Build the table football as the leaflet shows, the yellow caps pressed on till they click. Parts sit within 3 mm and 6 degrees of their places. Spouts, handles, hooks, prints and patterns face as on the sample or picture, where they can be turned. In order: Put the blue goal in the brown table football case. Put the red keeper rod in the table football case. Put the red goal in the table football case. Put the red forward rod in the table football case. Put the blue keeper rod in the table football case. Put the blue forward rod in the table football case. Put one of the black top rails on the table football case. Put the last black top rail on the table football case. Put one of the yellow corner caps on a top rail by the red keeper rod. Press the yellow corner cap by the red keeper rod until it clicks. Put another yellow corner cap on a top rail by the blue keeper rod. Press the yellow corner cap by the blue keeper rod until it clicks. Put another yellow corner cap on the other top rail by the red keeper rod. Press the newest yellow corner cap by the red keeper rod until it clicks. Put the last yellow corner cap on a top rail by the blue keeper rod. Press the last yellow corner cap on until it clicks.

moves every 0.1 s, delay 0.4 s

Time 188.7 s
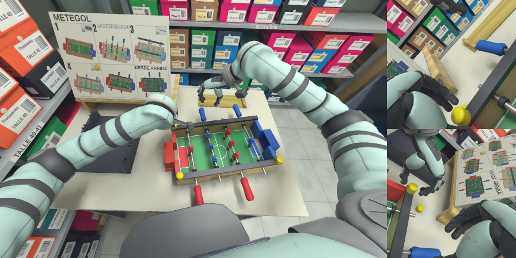C555 R515594347499600500409499541037t512515605i518564605m503564605e596573303 L482612334500600500498500400031t513482604i518439605m504439605e415587281 E488549

Lt500496500m500505500
Lt500496500i500505500m500505500
Lt500496500i500505500m500505500
Li500505500m500505500
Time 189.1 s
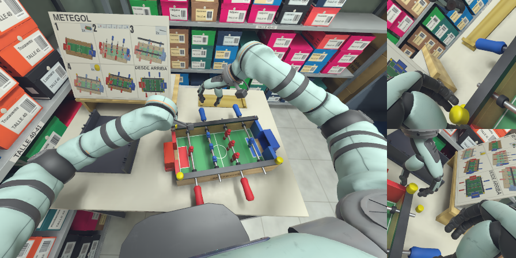C555 R515594347499600500409499541037t512515605i518564605m503564605e596573303 L482612334500600500499500400028t513481604i517441605m504441605e415587281 E488549

Lt500501500i500505500m500505500
Li500500499m500505500
Lt500498499i500502499m500501499
Lt500495499i500503499
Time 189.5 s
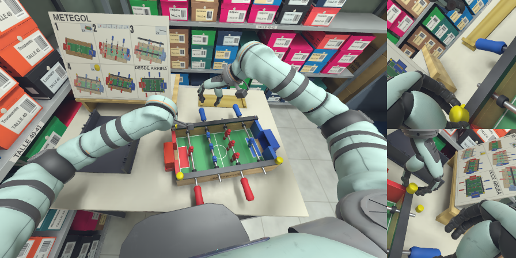C555 R515594347499600500409499541037t512515605i518564605m503564605e596573303 L482612334500600500499500400018t513477604i518446606m504447605e415587281 E488549

hold
L500497498t500497500m500501500
hold
L499496499m500502499
L499495499
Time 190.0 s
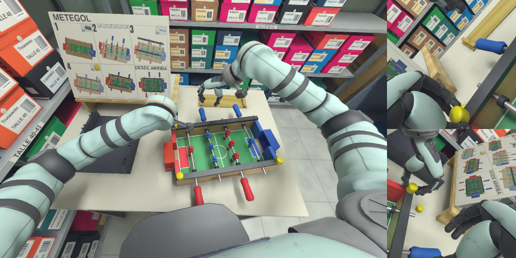C555 R515594347499600500409499541037t512515605i518564605m503564605e596573303 L482612334500600500499500400017t513477604i518447605m504448605e415587281 E488549

L500495498
hold
hold
hold
R493501498500498500500 Lt500498500i500502500m500501500
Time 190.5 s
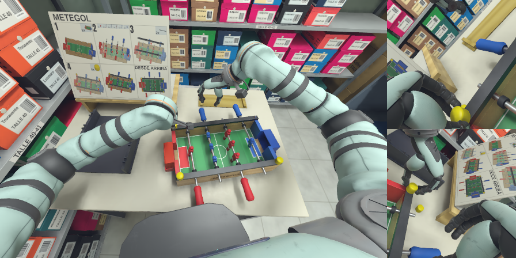C555 R515594347499600500409500541037t512515605i518564605m503564605e596573303 L482612333500600500499500400018t513477605i518447605m503449605e415587281 E488549

R486504499500496500500 Lt500499500i500501500m500501500
R475507500500492500500 L499497499t500501500i500499500m500499500
R465511500500489500500 L499495499t500502500i500498500m500498500
R458513500501488500500 L499490499t500503500i500498500m500497500
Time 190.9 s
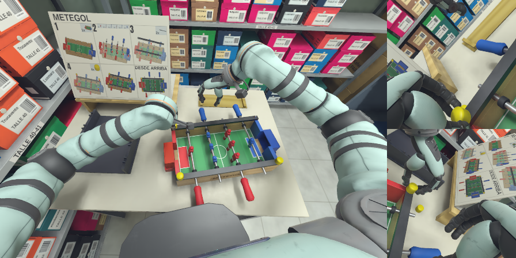C555 R514595346499600500408500539037t512515605i518564605m503564605e595573303 L482611333500600500499500400018t513477605i518446606m503448605e415587281 E488549

R455515500501487500500 L498485498t500503500i500497500m500496500
R456518501501486500500 L493478496t500506500i500493500m500491500
R459523501501487500500 L485475494500502500500t500504500
R466530500501490500500 L473480490500504500500
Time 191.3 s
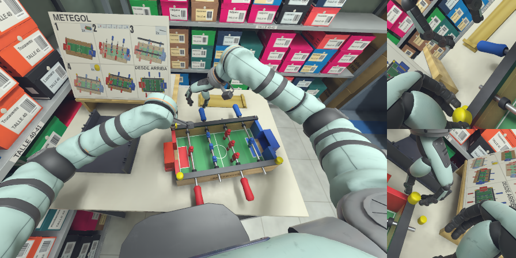C555 R499600347500600499403500525037t512515605i518564605m503564605e583577309 L482609334500600500499500400021t513479605i518444606m503446605e415586282 E488549

R475537499501493500500 L461487486500505500500
R484536499501495500500 L455490484500506500500
R492533499 L453491483500507500500
R497524499 L453492483500507500500
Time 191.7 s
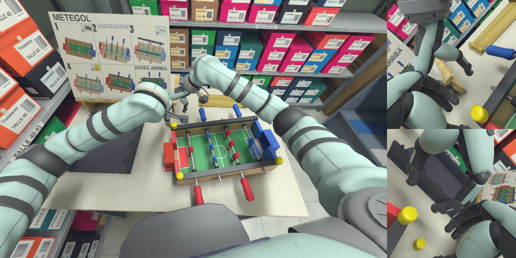C555 R482611348500600500400500506037t512515605i518564605m503564605e565581311 L476600331500600500495500400033t513484605i518438606m503438605e409582281 E488549

R500514499 L455492484500506501500
R501506499 L460492486499505501500
L466493488499505500500e478496470
Re496502498 L476495491500504500500
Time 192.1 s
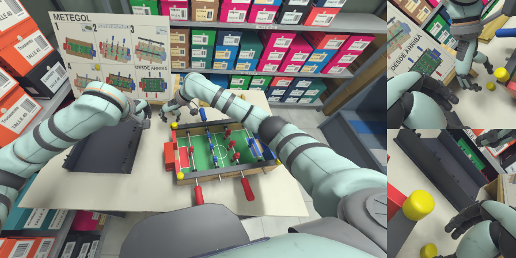C555 R477626348500600500400500501037t513515605i518564605m503564605e560588308 L455597324501600501485501401034t513484605i518437606m503437605e390580268 E488549

L486497494
L494498497
hold
hold
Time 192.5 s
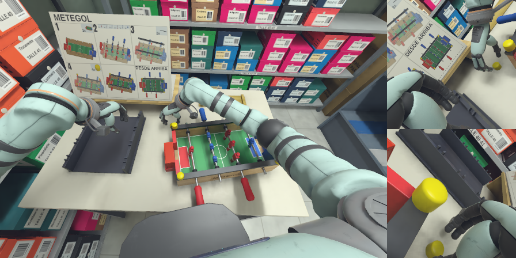C555 R477628349500600500400500502037t513515605i518564605m503564605e560589308 L441595320501600501478501402034t513484605i518437606m503437605e381579257 E488549

hold
hold
L502499499
R501498499
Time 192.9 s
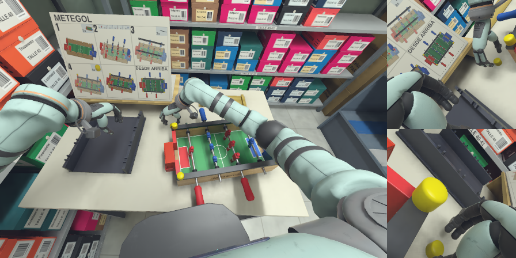C555 R477628349500600500400500502037t513515605i518564605m503564605e559590307 L438595319501600501478501402034t513484605i518437606m503437605e378578253 E488549

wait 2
R501504499500499501500
R500510500t500504500i500497500m500497500
R500511500t500507500i500495500m500495500
R501508499m500495500
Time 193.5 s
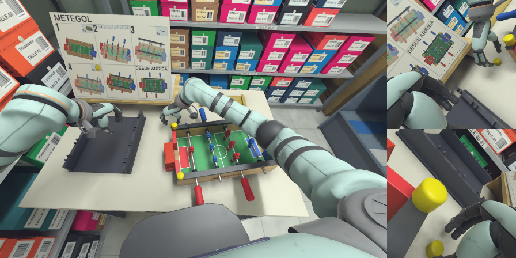C555 R477628349500600500400500502037t513515605i518564605m503564605e559590307 L439595319500600501478501402034t513484605i518437606m503437605e378578254 E488549

R501504499500500500500t500506500i500495500m500495500
Rt500505500i500495500m500495500
Rt500505500i500495500m500495500
Rt500506500i500495500m500495500
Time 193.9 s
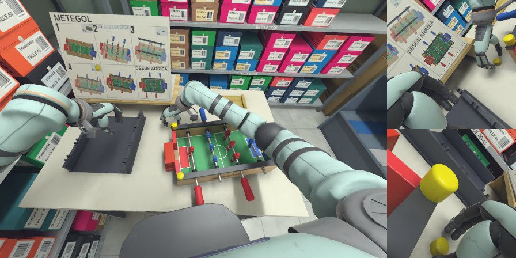C555 R477632349499600500400499501029t513519605i518560605m503560605e558591306 L439595319500600501478501402034t513484605i518437606m503437605e378578254 E488549

Rt500501500i499500500m500495500
Rt500503499i499498500m500499500
Rt501508498i500496499m500499499
Rt501510497i500494498
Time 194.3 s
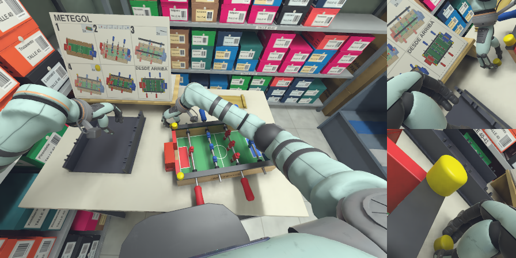C555 R477633349499600500400499501018t513524605i518555606m503555605e558592306 L439595319500600501478501402034t513484605i518437606m503437605e378578254 E488549

R501497499i500494498m500497498
R500491499
R501482499t500507498m501497499
R502470499t500506499i500495499m501498500
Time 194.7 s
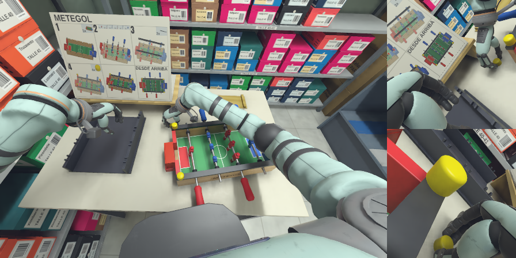C555 R477633349500600500400500501017t513525605i518555606m503554606e558592306 L439595319500600501478501402034t513484605i518437606m503437605e378578254 E488549

R505459499500502500500 L502498499
R514455499500505500500
R524455499500508500500t500508498
R536464498499512500500i499495499m500497499
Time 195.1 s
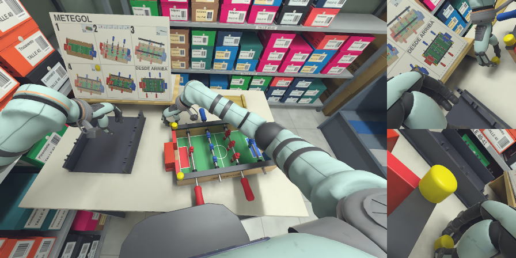C555 R477630349500600500400500501016t513526605i518554605m503554605e559590307 L439595319500600501478501402034t513484605i518437606m503437605e378578254 E488549

R546475498499515500500t501509498
R551483498499517500500
R553487498500517500500e545495484
R553489498500518500500e543495481
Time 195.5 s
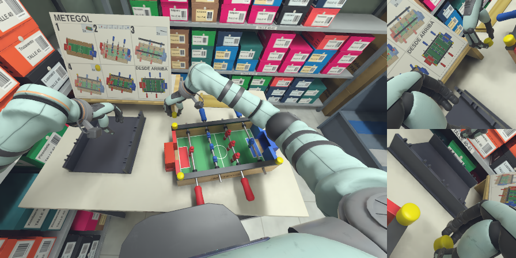C555 R483611349500600501400500508016t512525605i518554605m504554606e567583311 L439595319501600501478501402034t513484605i518437606m503437605e379578254 E488549

R553490498499518500500
R553490498499518500500
R553490499500518500500
R553489498500518499500
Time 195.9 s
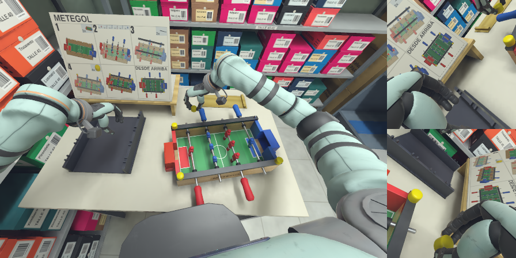C555 R507602348499600501407499536016t513526605i518555606m504554606e592578303 L439595319501600501478501402034t513484605i518437606m503437605e378578254 E488549

R552489498499518499500e532482472
R552489498499518500500e529482470
R551491498500517500500
R546496498500516499500
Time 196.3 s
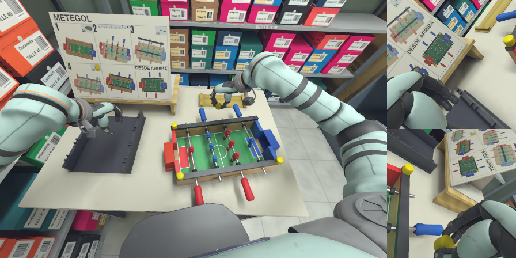C555 R528599348499600501418499557016t513526605i518555606m504554606e606573295 L439594319501600501478501402034t513484605i518437606m503437605e378578254 E488549

R540504498500514499500
R528517499500510499500
R516527499500506499500
R507524499
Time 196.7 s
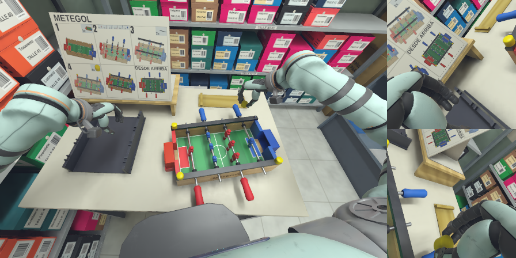C555 R553595347499600500439499579016t513526605i518555606m504554606e622562278 L439595319500600501478501402034t513484605i518437606m503437605e378578254 E488549

R502516499
R500507499500500500500
R500501498
hold
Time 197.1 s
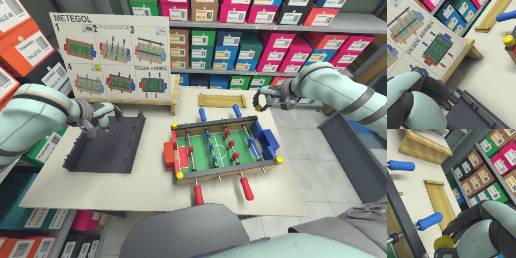C555 R564603347500600500450500587016t513526605i518555606m504554606e625564272 L439595319500600501478501402034t513484605i518437606m503437605e378578254 E488549

hold
R499498499 L499499499
hold
R499500499
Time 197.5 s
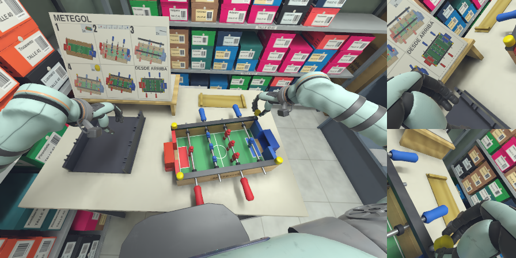C555 R565607347500600500450500587016t513526605i518555606m504554606e625565271 L439595319500600501478501402034t513484605i518437606m503437605e378578254 E488549

R498503499500501500500e497509501
R498505499
R499506499
R499506499
R500504499
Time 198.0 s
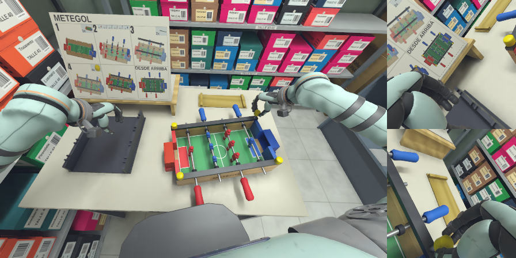C555 R564608347500600500451500587016t513526605i518555606m504554606e624567271 L438595319500600501478501402034t513484605i518437606m503437605e378578254 E488549

R500502499
hold
R500499499
hold
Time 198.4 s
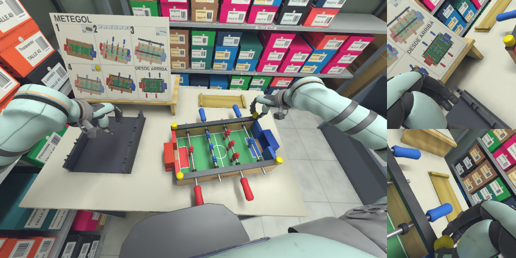C555 R564611347500600500451500587016t513526605i518554606m504554606e624569271 L438595319500600501478501402034t513484605i518437606m503437605e378578254 E488549

hold
hold
Rt501506498i500496499m500498499
Rt500502500i500499500m500499500
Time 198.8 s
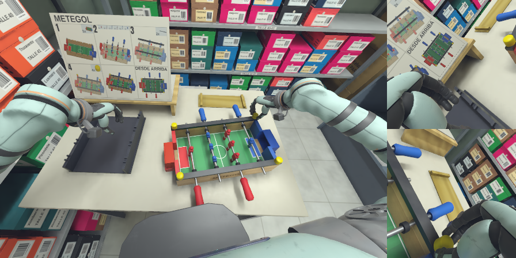C555 R564612347500600500451500587016t513525605i518554606m504554606e624570271 L438595320500600501478501402034t513484605i518437606m503437605e378578254 E488549

Rt500499500i500501500m500501500
Rt500499500i500501500m500502500
Rt500498500i500502500m500502500
Rt500498500i500503500m500503500
Rt500494500i500505500m500505500
hold
Rt500496499
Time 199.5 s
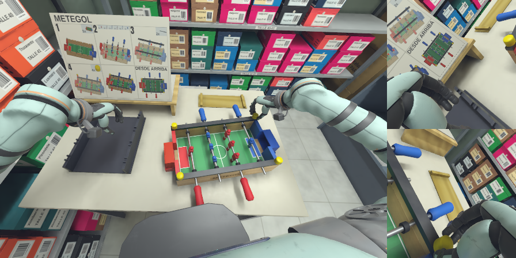C555 R564612347500600500451500587019t512524605i518556606m504555606e624570271 L438595319500600501478501402034t513484605i518437606m503437605e378578254 E488549

Rt500499499i500500499
hold
hold
R499498499
